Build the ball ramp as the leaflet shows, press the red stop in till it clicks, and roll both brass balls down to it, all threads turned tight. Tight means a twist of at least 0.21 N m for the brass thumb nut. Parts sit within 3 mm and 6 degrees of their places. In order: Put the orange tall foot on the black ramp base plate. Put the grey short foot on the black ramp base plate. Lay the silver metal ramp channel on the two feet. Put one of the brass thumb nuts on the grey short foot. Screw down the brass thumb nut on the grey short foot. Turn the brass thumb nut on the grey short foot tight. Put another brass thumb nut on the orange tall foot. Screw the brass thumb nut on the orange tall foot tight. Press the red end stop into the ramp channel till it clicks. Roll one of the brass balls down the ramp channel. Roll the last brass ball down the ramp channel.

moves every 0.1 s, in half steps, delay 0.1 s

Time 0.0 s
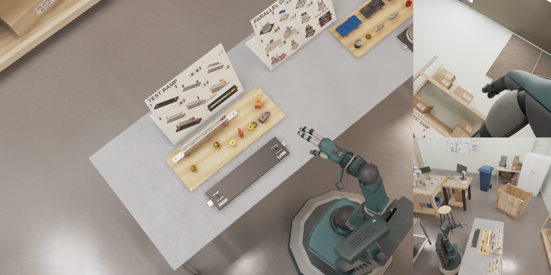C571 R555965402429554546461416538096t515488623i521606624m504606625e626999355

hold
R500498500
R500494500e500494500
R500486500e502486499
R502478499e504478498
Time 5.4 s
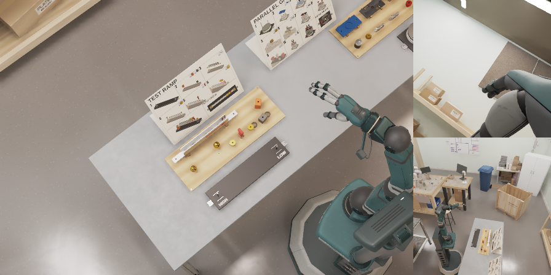C571 R555868402429554546461416538096t515488623i521606624m504606625e626950355

R500486500e500486500
R500480500e500480500
R501474502e502474499
R500466500e502466499
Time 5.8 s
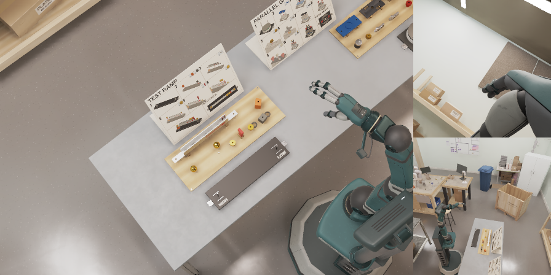C571 R555866402429554546461416538096t515488623i521606624m504606625e626947355

R500460500e502460499
R500454500e495456504
R500448500e485454511
R500446500e478454515
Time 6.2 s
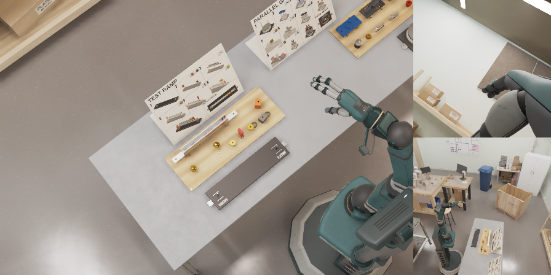C571 R555858402429554546461416538096t515488623i521606624m504606625e626939356

R498450501e484456512
R500456500e496458502
R500458500e502458499
R502458499e502458499
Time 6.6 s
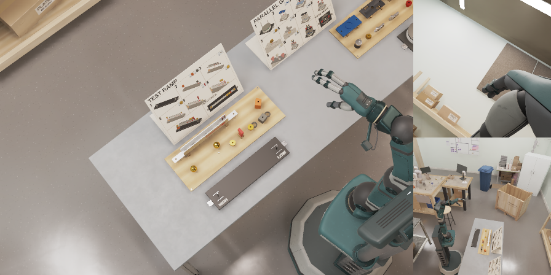C571 R555847402429554546461416538096t515488623i521606624m504606625e623930358

R501456502e498458501
R501456502e496456502
R500458500e502458499
R500460500e505458496
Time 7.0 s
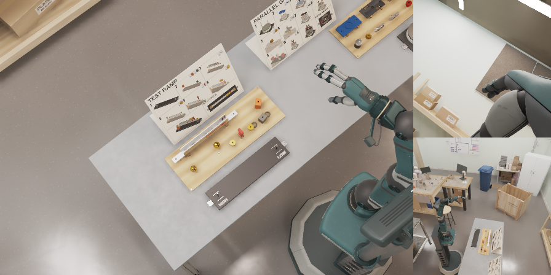C571 R556838402429554546461416538096t515488623i521606624m504606625e622921358

R500456500e500458500
R500456500e500456500
R498460501e505458496
R500456500e498458501
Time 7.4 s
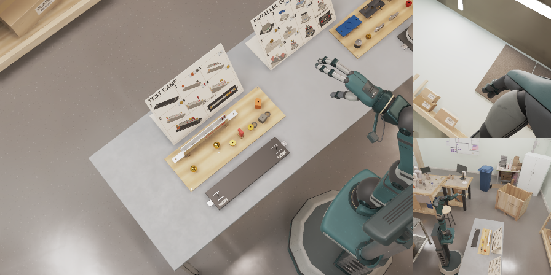C571 R555829402429554546461416538096t515488623i521606624m504606625e623912358

R502456499e498456501
R498458501e502458499
R498460501e505458496
R502456499e496458502
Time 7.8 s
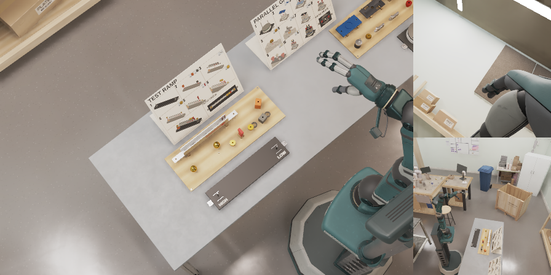C571 R555820402429554546461416538096t515488623i521606624m504606625e623903358

R502456499e495458503
R499458503e498458501
R499460503e505458496
R500456500e500458500
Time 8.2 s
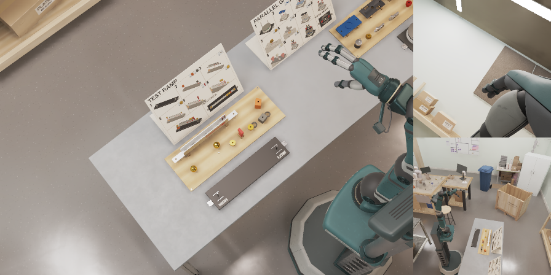C571 R555811402429554546461416538096t515488623i521606624m504606625e622894358

R502456499e502458499
R500456500e500456500
R500456500e500456500
R500456500e500456500
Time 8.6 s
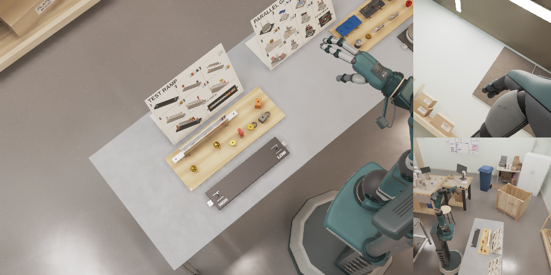C571 R555802402429554546461416538096t515488623i521606624m504606625e623885358

R500458500e502456499
R500458500e502458499
R500458500e505458496
R500456500e500456500
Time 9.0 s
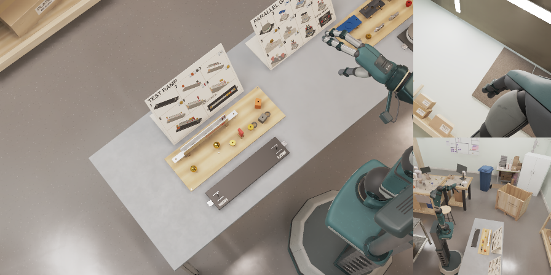C571 R555793402429554546461416538096t515488623i521606624m504606625e623876358

R500456500e498456501
R500456500e498458501
R500458500e502458499
R500460500e504458498
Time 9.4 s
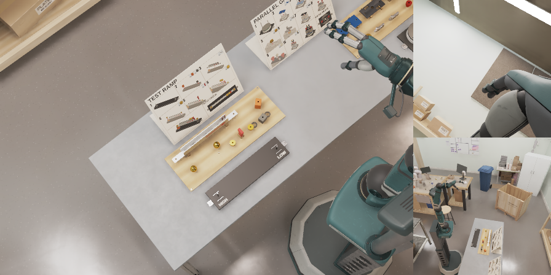C571 R555784402429554546461416538096t515488623i521606624m504606625e623867358

R500460500e505458496
R501462502e513458489
R501468502e524460482
R502476499e516470488
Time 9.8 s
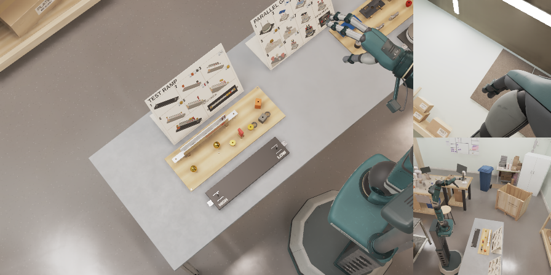C571 R555776402429554546461416538096t515488623i521606624m504606625e624858357

R502484499e505482496
R500492500e496492502
Re496496502
hold
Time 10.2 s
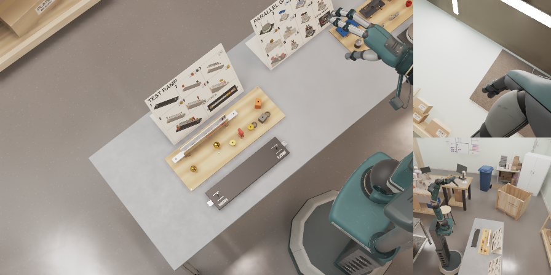C571 R556772402429554546461416538096t515488623i521606624m504606625e627854355

hold
hold
hold
B499500503
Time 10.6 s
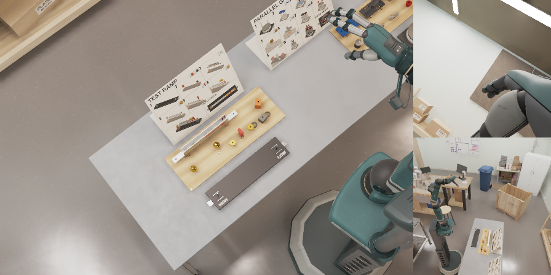C571 R556772402429554546461416538096t515488623i521606624m504606625e626853355

B497500512
B494500526
R503498496 B491500542
B488499555
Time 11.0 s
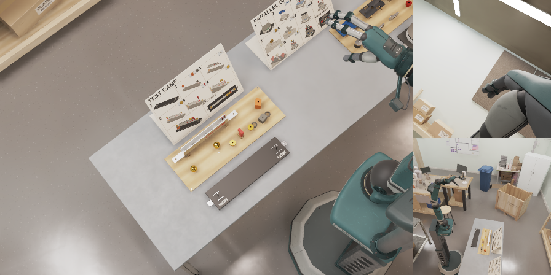C571 R554772399428554543459416537096t515488623i521606624m504606625e627853354

B485499565
B483499570
B483499574
R502500499 B483499575
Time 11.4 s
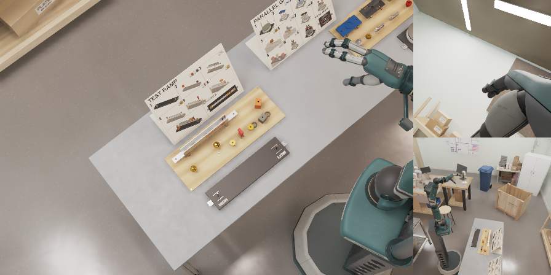C571 R552772382421554530453416529096t515488623i521606624m504606625e632853351

B483499573
B485499566
R500498500500500500500 B487499557
B489499545
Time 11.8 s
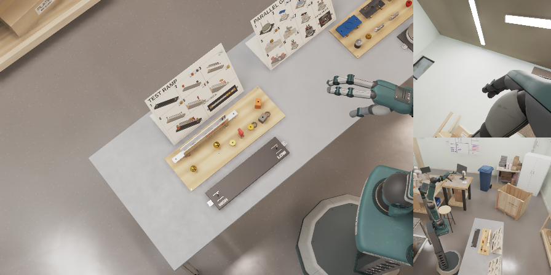C571 R554772361417554512448416518096t515488623i521606624m504606625e638853348

B492500532
R499500503 B496500516
B503500507
B514500507
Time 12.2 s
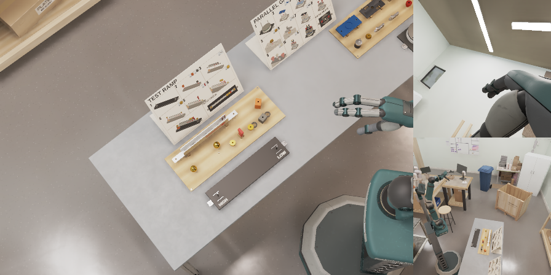C571 R557772352416554504447416513096t515488623i521606624m504606625e641853347

B528500513
B541500521
B551501527
B559502532
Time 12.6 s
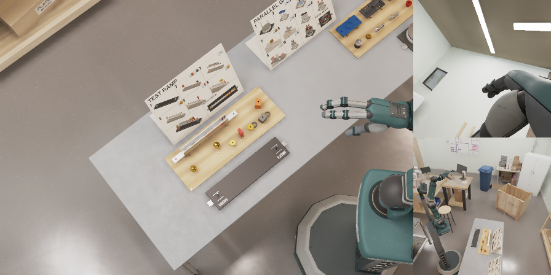C571 R547772351416554501447416512096t515488623i521606624m504606625e631853348

B563502533
B564502533
B562502532
B556501529
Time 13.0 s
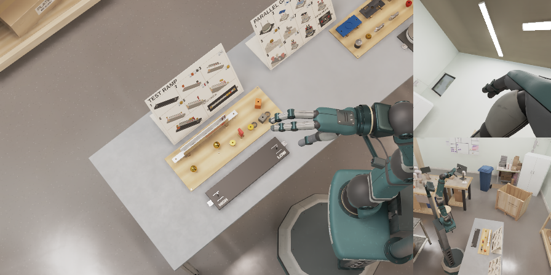C571 R521772344416554493446416506096t515488623i521606624m504606625e605853350

B547501523
B535501518
B521500511
hold
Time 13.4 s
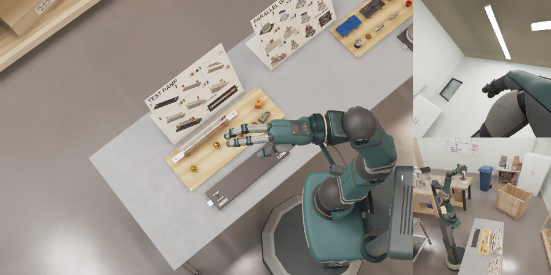C571 R500772338417554487445417502096t515488623i521606624m504606625e585853350

hold
hold
hold
hold
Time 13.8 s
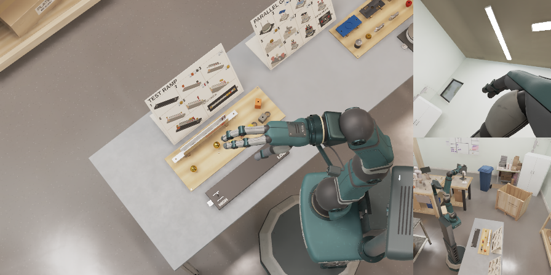C571 R500772337417554486445416502096t515488623i521606624m504606625e583853350

hold
hold
hold
hold
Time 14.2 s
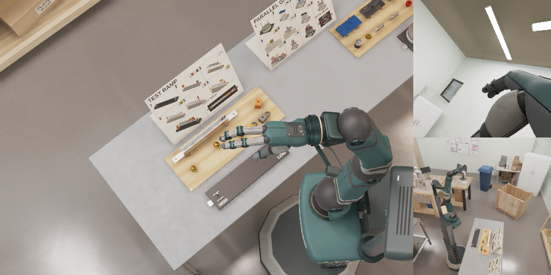C571 R499772337417554486445416502096t515488623i521606624m504606625e583853350

hold
hold
Rm500497500
Ri498500500m500480498
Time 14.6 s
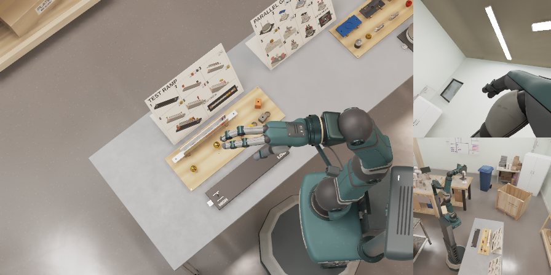C571 R499772337417554486445416502096t515488623i521606624m504606625e583853350

Ri496500500m500453483
Ri495500500m502444459
Rm502460454
Ri498500500m502484467
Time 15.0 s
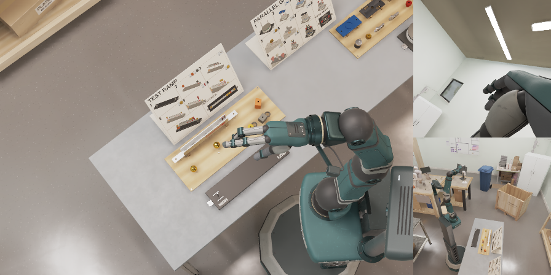C571 R499772337417554486445416502080t515488623i518606624m504559608e583853350

hold
hold
R469508506504504498500t500502501i499498501
R438520514505508497500t500512501i499489501m500500499
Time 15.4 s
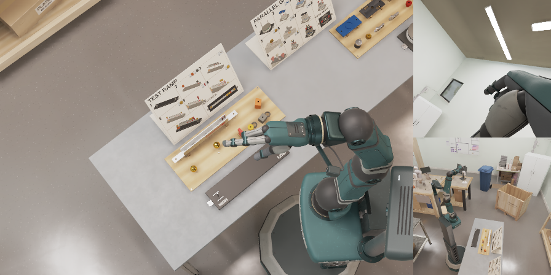C571 R499772337417554486445416502072t515488623i516605624m506543575e583853350

R406530521507510497500i500488501
R390536526509510496500t500512501i500488500
R385544533510512493500t500507499i500489500
R385550542512512492500t500506499i500487500
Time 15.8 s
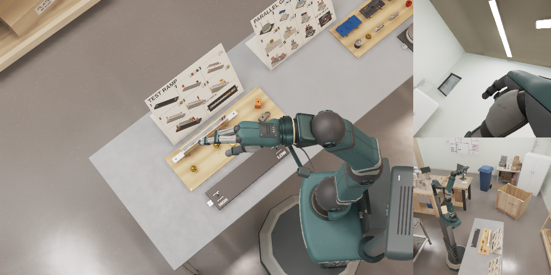C571 R482778341418557494443418501053t515500626i515592625m506544574e578853349

R387552547513512494500t500509499i500488500
R392556552511512495500t500511500i500495500
R396562556510512493500t500511500i500496500
R401566561510512493500t500506500i501491499m500500499
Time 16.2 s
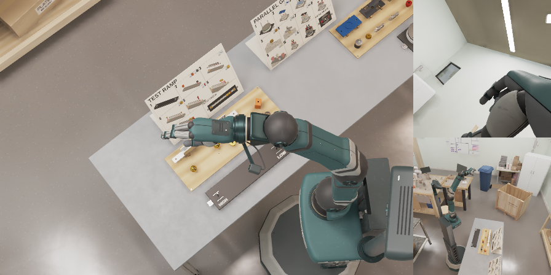C571 R459789350421561506439421500036t515510624i515579625m506544574e568853349

R404568564510512493500t500502500i500498500m500501500
R410570567510512493500t500504500i500495500m500500499
R417574571510512493500t500501500i500504501m500500501
R420578574510512493500
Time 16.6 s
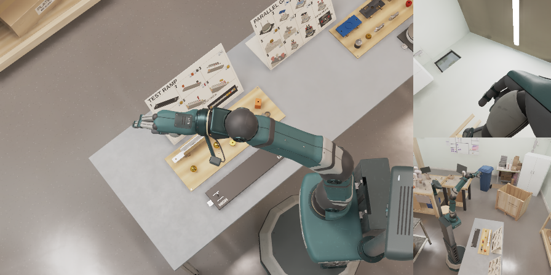C571 R438803363426565517434425499028t515516624i515574625m506544574e559853350

R425582576510510493500i500503500
R437584577510510493500
R465594575509510491500
R495606569509510491500
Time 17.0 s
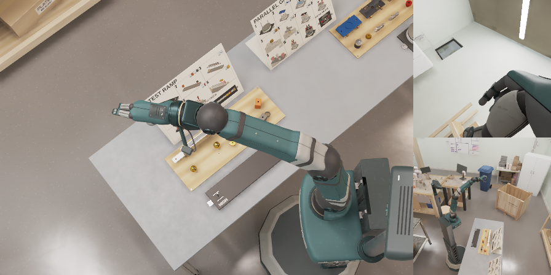C571 R423821379431567527430428499028t515517624i516577626m506544575e552855353

R524610559509510491500
R541610553508510489500
R547612551510510489500
R547614551509510487500
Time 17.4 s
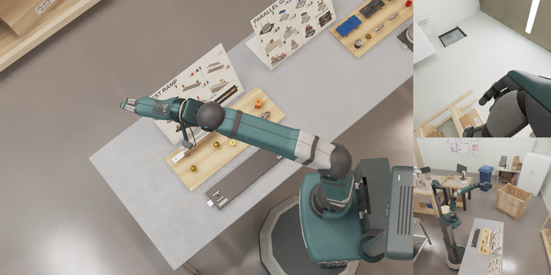C571 R425844392438569536426433500028t515517624i516577625m506544575e560853352

R547614551507510488500
R548614550507510488500
R548614550507510488500
R548614550507510488500
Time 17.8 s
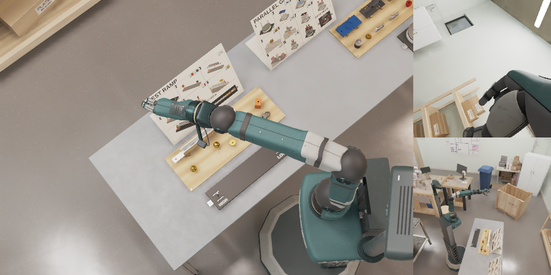C571 R435868402446571545421439501028t515517624i516577625m506544575e569853349

R548614550506510486500
R549614552506510486500
R549612552507510488500
R549614552507510488500
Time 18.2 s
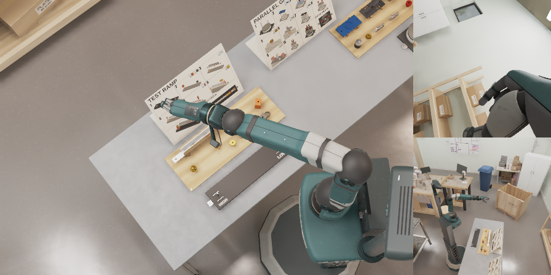C571 R446892412455573552416446504028t515517624i516577625m506544575e572853348

R549614552506510486500
R547614553505510487500
R547612553505510487500
R549614552505510487500
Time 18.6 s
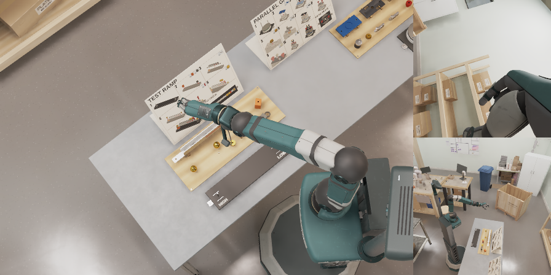C571 R456916423466574558412453507028t515517624i516577625m506544575e568853350

R549614552505510487500
R549614552505510487500
R549612552505510487500
R551614551503510488500
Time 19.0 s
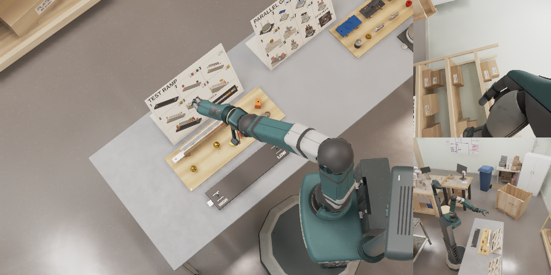C571 R466940433477574563409461512028t515517624i516577625m506544575e559854358

R549614552503510488500
R549614552503510488500
R548612550503510488500
R551614551502510486500
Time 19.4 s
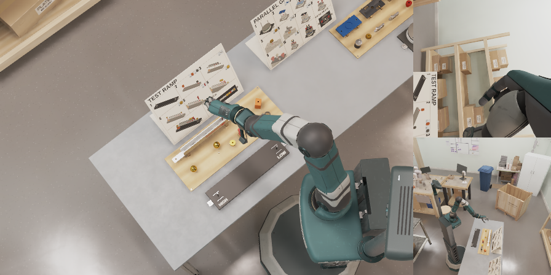C571 R476964444488574566407469518028t515517624i516577625m506544575e547859372

R551612551502508486500
R551614551502508486500
R548612550501508488500
R548614550501508488500
